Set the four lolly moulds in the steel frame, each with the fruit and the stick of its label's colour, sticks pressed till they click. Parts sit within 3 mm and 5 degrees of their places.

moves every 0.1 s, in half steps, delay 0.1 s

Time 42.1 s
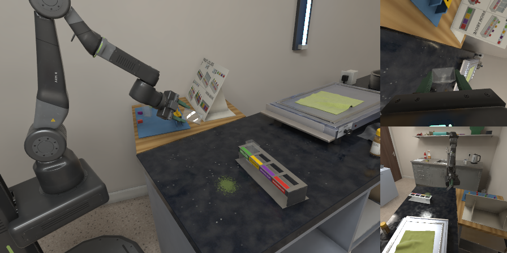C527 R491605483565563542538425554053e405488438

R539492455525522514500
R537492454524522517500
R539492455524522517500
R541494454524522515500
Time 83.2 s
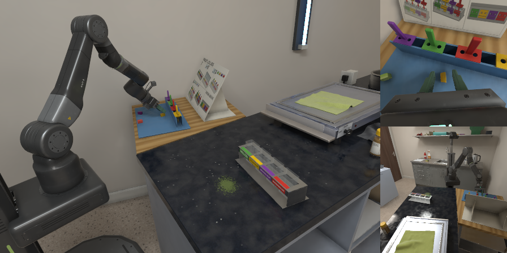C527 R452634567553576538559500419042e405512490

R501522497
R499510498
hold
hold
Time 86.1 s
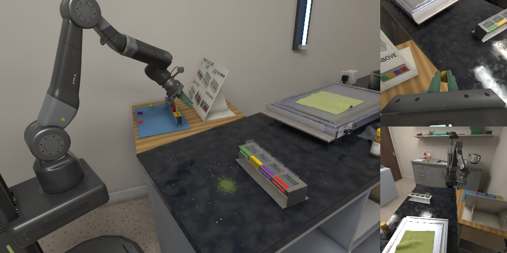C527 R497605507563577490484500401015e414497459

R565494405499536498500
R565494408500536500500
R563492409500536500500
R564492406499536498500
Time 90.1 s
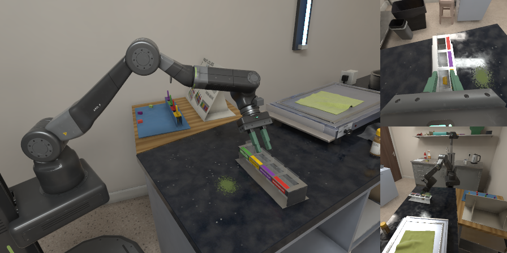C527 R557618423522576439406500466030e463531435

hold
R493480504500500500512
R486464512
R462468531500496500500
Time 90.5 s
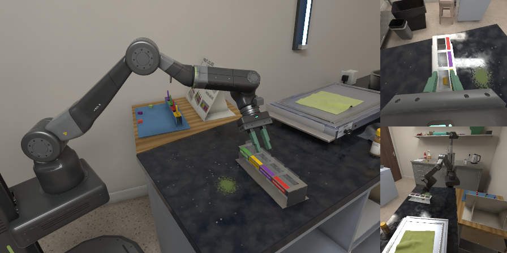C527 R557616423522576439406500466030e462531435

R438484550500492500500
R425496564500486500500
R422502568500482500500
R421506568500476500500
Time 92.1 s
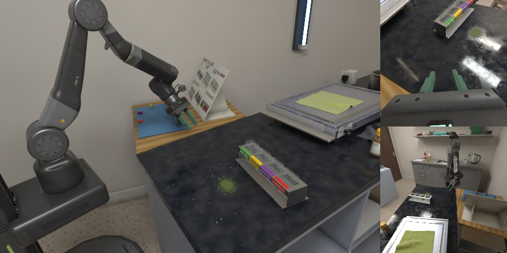C527 R494617480557577470453500412042e419499456

R422506570501470502500
R422506570501470502500
R420508571501470502500
R420506571501470502500
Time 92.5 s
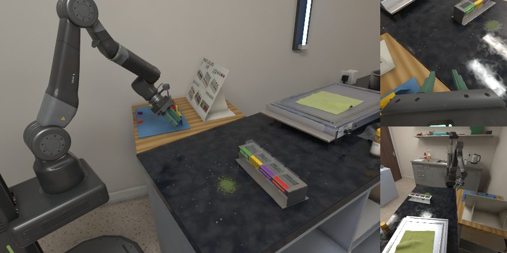C527 R477619497562577484476500403042e410496461

R419506569500470500500
R420506571500468500500
R420508571501468502500
R420508571501470502500
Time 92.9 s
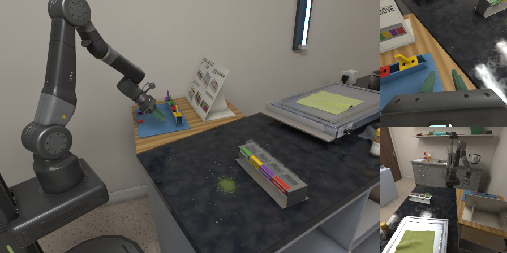C527 R459621513564577499499499400042e401496467

R417506570501470502500
R417506570501470502500
R419506569500472500500
R421506568500476500500
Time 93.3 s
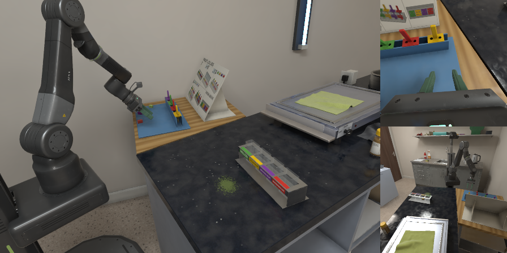C527 R441622529562577514522500402042e394497472

R423506565501480502500
R434506555501486502500
R446504544
R460502532
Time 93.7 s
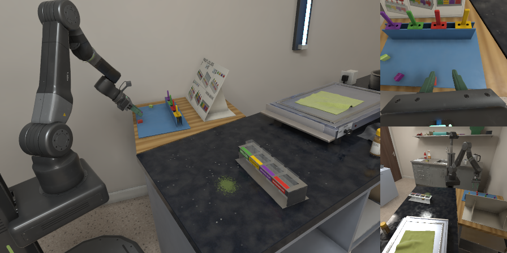C527 R424624543559577522536499407042e386499479

R474502520503498501500
R489500508
R497498499500498500500
hold
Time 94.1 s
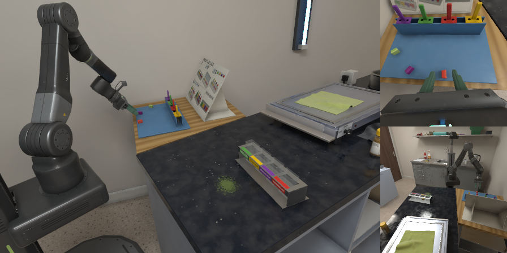C527 R418625549559577524537500407042e384501482

hold
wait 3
R502500495
R503500494
hold
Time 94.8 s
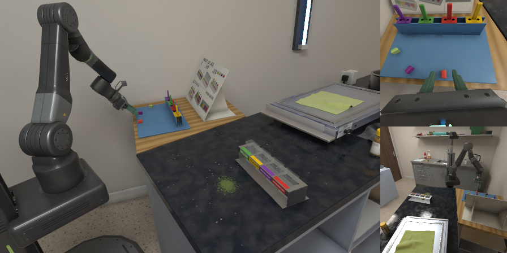C527 R418625548559577524538500407042e384501482

hold
R511520503500504500500
R520542508500508500500
R520550508500508500500
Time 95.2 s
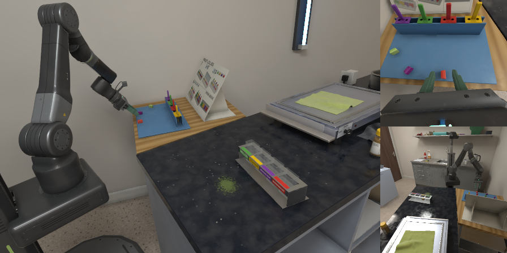C527 R419626548559577523537500407042e384502484

R512544505502504499477
R504534500
R501524497
R501510497
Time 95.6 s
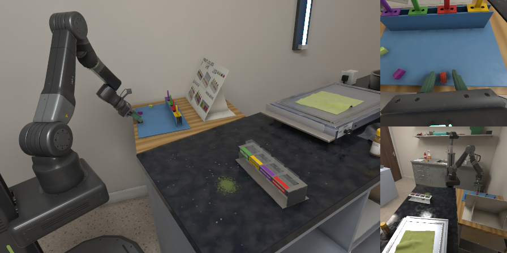C527 R422637550560577521533500406042e386508492

hold
hold
R499498498501500502497
hold
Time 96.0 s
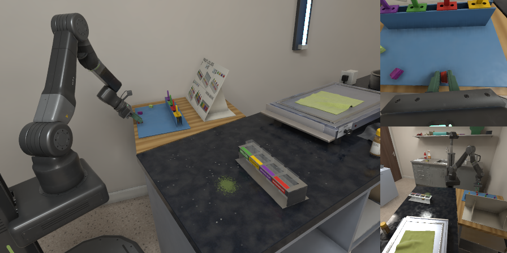C527 R422638550560577521533500406019e387509493

R501498497500500500496
hold
hold
hold
R500476496
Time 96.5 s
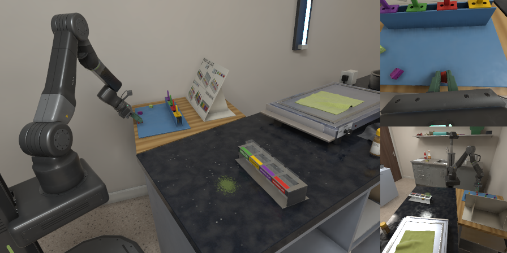C527 R422638550560577521534500406015e387509493

R503456494
R519454476500502500500
R539462457
R557472441500506500500
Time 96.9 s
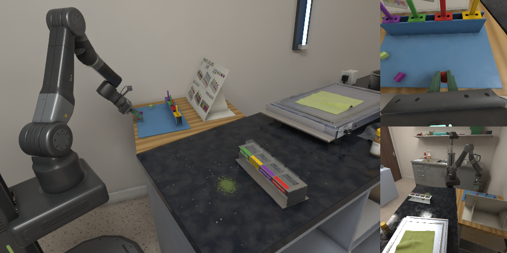C527 R425630547560577521533500405015e387505487

R568482426500512500500
R572486422500516500500
R574486421500520500500
R576486420500522500500
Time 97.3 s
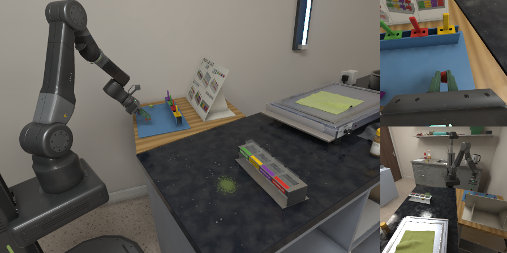C527 R440626531561578515524500403015e394499477

R575488418499524498500
R573486419499526498500
R572486417500528500500
R572486417500526500500
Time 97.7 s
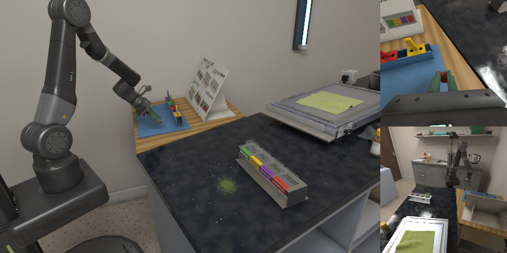C527 R457624514563577503505500400015e401497469

R571486420499526498500
R571486420499526498500
R571486420500526500500
R573486419500526500500
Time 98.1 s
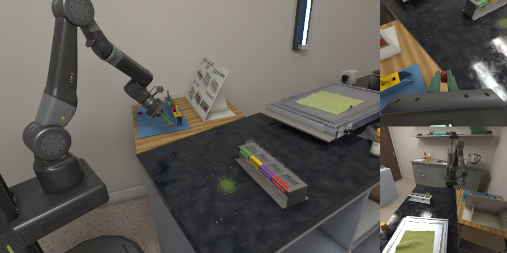C527 R473621496563577491485500401015e408496461

R571486420499526498500
R571486420499526498500
R569488421500526500500
R569488421500526500500
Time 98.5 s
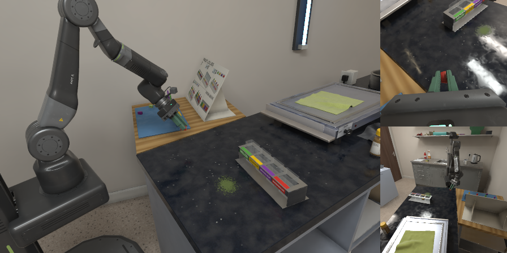C527 R489619478559578479466500406015e415496453

R569486421499526498500
R569484421499526498500
R569486421499526498500
R569486421499524498500
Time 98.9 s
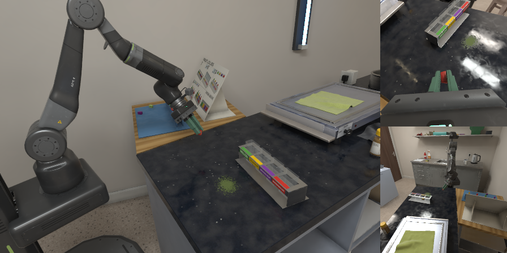C527 R505616461554577467448500415015e423497447

R569486421500526500500
R567486420500526500500
R568486422499526498500
R568486422499526498500
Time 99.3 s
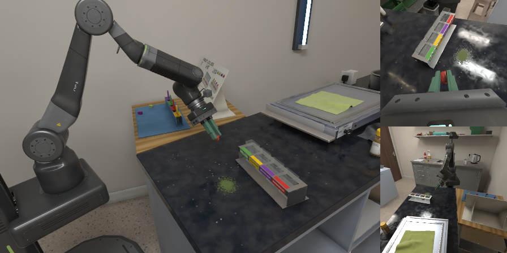C527 R521613443546578457432500427015e432501440

R568486422499524498500
R568484422499524498500
R568486422500526500500
R567486425500526500500
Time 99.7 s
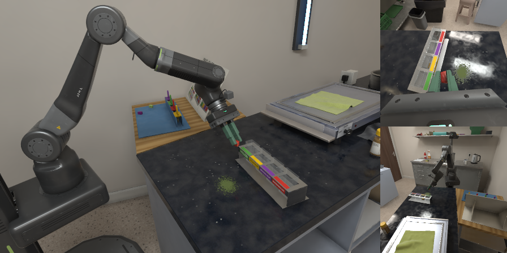C527 R537611426537577449419500441015e441507434

R567486425499524498500
R566486423499524498500
R566486423499522498500
R568486426499518498500
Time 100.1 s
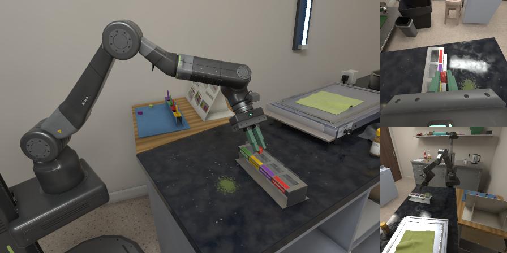C527 R552608409527578443409500458015e453517427

R565490430499512498500
R556502439499508498500
R542512451
R524518472
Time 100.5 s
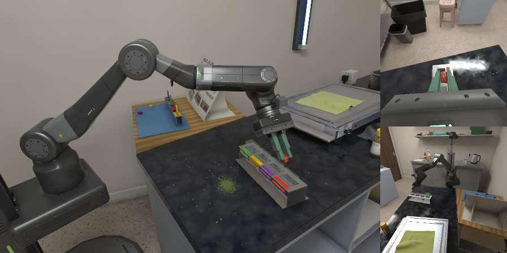C527 R566608394521578441406500466015e463531420

R510520488
R503512496
hold
hold
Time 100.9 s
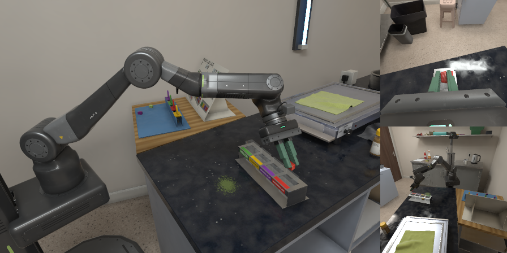C527 R569612391522577440406500466015e467536418

hold
R496498502500502500500
R496500502
R497512504
R497524504
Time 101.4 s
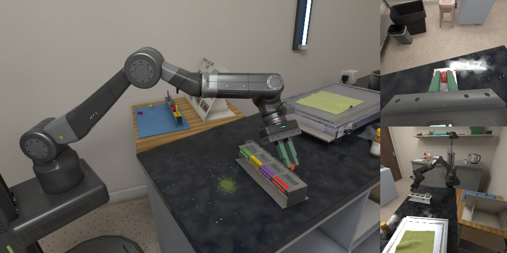C527 R568612391521577440406500467015e467536418

R497526504
R496518502500500500515
R496508500
R497502499
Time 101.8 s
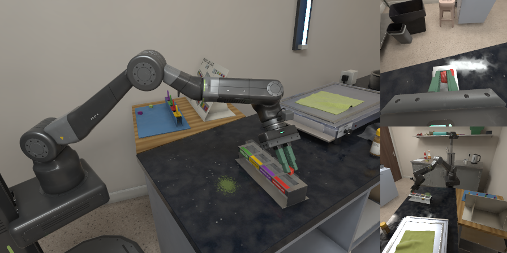C527 R568617392521577440406500467015e468538419

hold
hold
hold
hold
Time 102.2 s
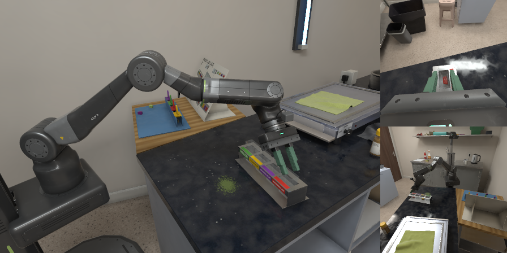C527 R568618392521577440406500467030e468539419

hold
R495498503
hold
R496496502
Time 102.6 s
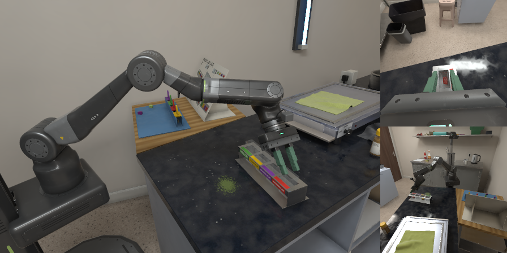C527 R568618392521577440406500467030e468538419

hold
hold
R492480506500500500512
R485464515
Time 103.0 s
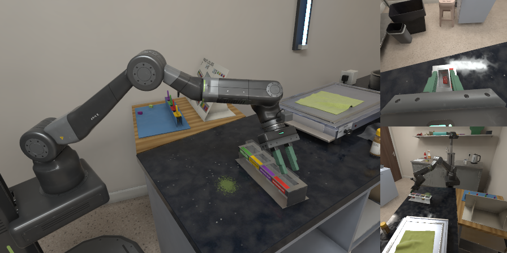C527 R568617392521577440406500467030e468538419

R464466539
R443484564500498500500
R432496581500494500500
R428502583500494500500
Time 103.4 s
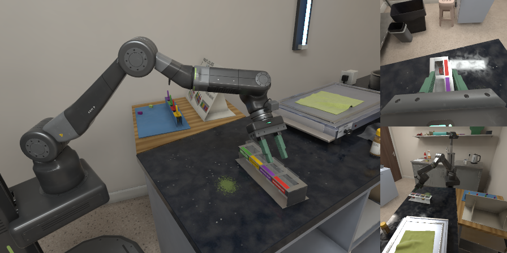C527 R559612403522577440406500465042e462529423

R428502583500492500500
R429504584498488501500
R427504585500488500500
R427504585501488502500
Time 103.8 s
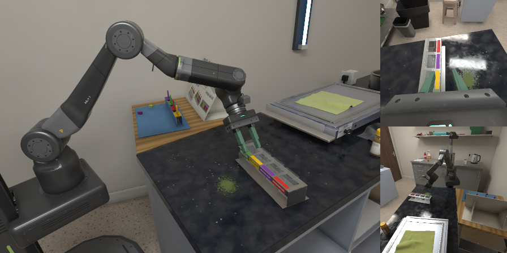C527 R544613422527577442409500458042e453518432

R429504584501486502500
R430504586500486500500
R429504584500486500500
R429504584500486500500
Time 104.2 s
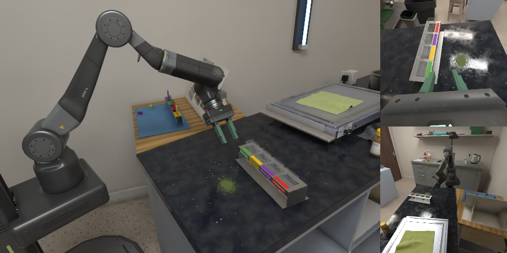C527 R528615441533577445414500449042e444511441

R429504584500488500500
R429504584501488502500
R429504584501486502500
R429504584500486500500
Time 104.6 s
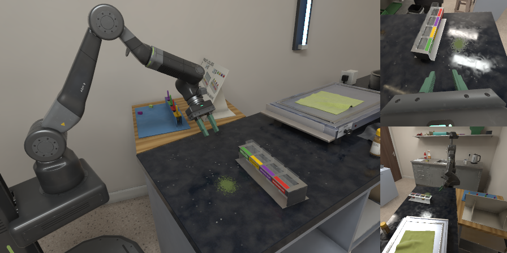C527 R513616459539577449420500440042e435506450

R429504584500486500500
R429506584500486500500
R429506584500488500500
R429506584500488500500
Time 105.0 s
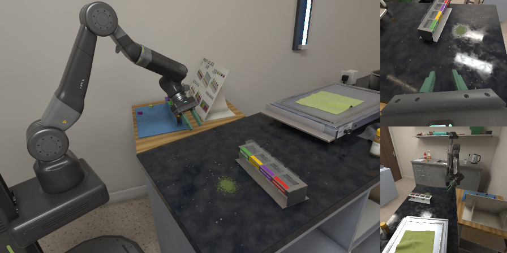C527 R497617478544576453427500432042e427504459

R429504584501486502500
R429504584501486502500
R429504584500486500500
R429506584500486500500
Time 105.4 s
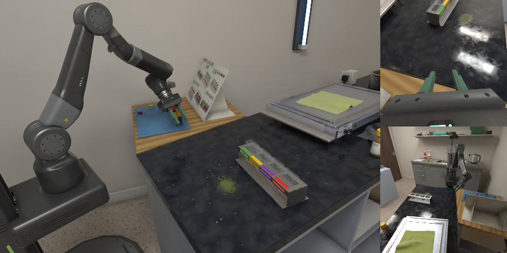C527 R482618497549576458435500424042e419504468

R431506583500486500500
R431506583500486500500
R429506584500486500500
R429504584500486500500
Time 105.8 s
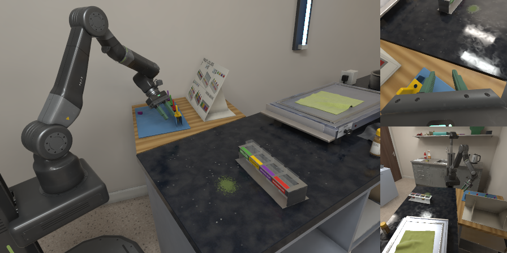C527 R466620517553576463443500418042e411506478

R431504583500486500500
R431506583500488500500
R431504583503486501500
R431504583503486501500
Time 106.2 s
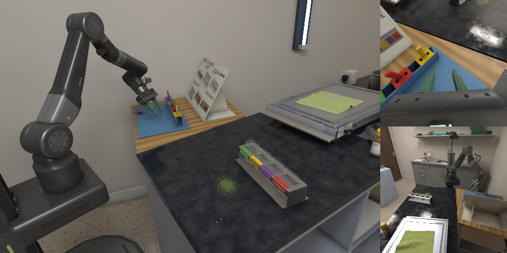C527 R451621536557576468452499412042e403510488

R430504582500486500500
R430506582500486500500
R431504583500488500500
R431504583500488500500
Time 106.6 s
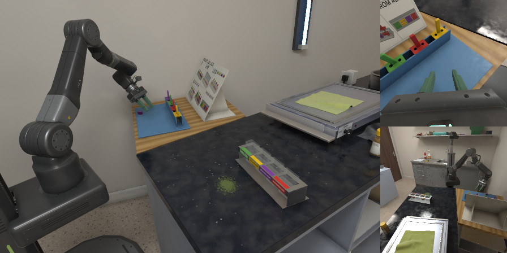C527 R435622555560576474461500408042e394515498

R430506582500490500500
R432504578502494499500
R441504569502496499500
R450502555
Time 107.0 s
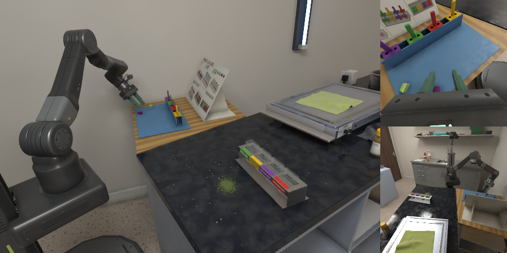C527 R420624573562575478467500406042e386524507

R466502538501498502500
R477500525
R489500510
R496498502
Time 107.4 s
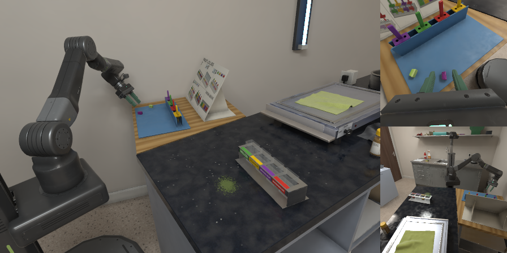C527 R413624581562576479468499405042e382531513

hold
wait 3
R502498495
hold
hold
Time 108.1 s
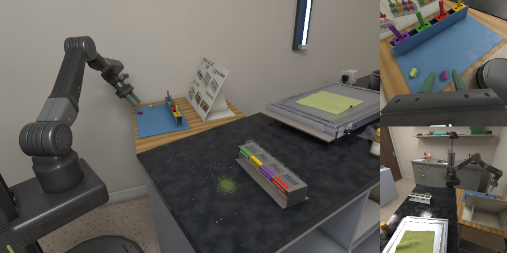C527 R413624581562576479468500405042e382531513

R501498497
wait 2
R508520494501504497500
R516544492501506497500
R516552492500504500500
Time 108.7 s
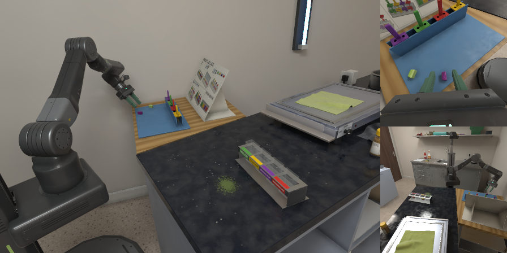C527 R414628580562575478466500406042e382532513

R511544492500504500477
R505534493
R501522497
R499510498
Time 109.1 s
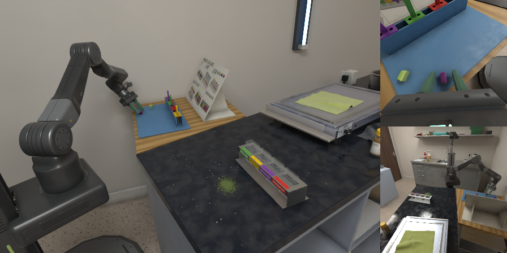C527 R416637580562575476464500407040e384538517

hold
hold
R499498498500500500497
hold
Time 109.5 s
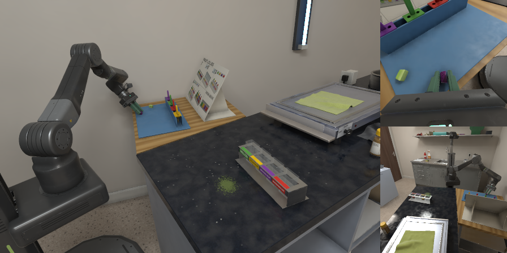C527 R416638580562575476464500407016e384539517

R501498497500500500497
hold
R501498497500500500496
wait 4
R499476498
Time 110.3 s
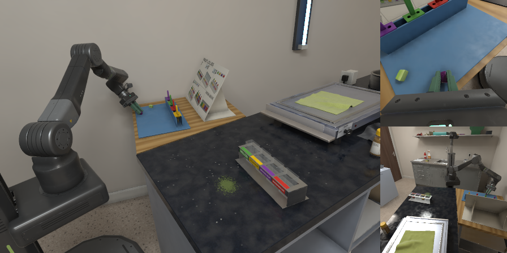C527 R416638580562575476464500407015e384539517

R502454495
R511438483
R527436466
R546448445500504500500
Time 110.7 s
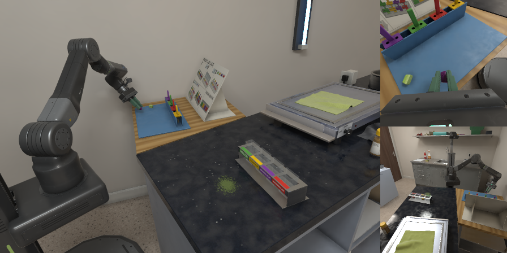C527 R418628577562575476464500407015e384533514

R561464427500506500500
R568478419500508500500
R569486417500510500500
R569490417500512500500
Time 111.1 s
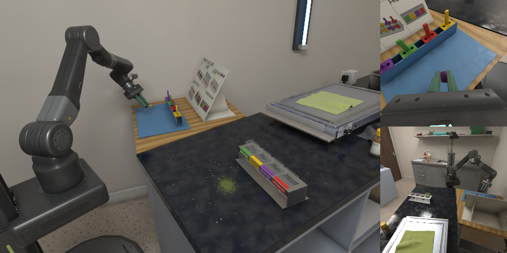C527 R432622562560575474460500408015e391521504

R569490417500514500500
R569490417500514500500
R568490415500514500500
R568490415500514500500
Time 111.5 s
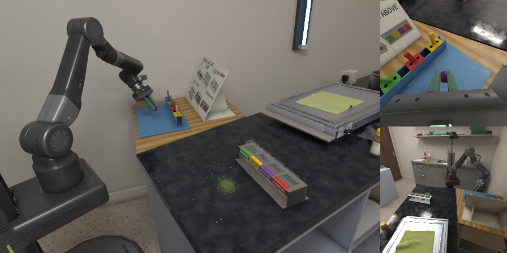C527 R447620544557575468451500413015e399514494

R569490417500514500500
R569490417500514500500
R569490417500512500500
R567490417500512500500
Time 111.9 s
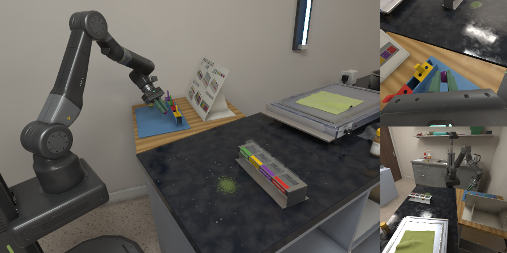C527 R463618526553576462442500419015e407509485

R567490417499514498500
R569490417499514498500
R568490415500512500500
R567490417500512500500
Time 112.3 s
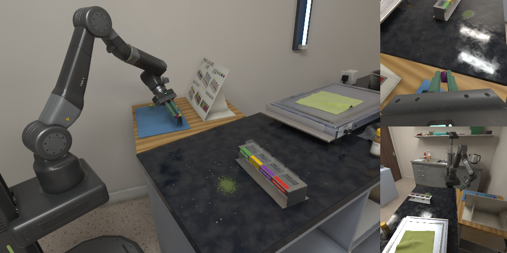C527 R478616507549575457434500425015e415506476

R567490417500514500500
R567492417500514500500
R567490417500514500500
R567490417499512498500
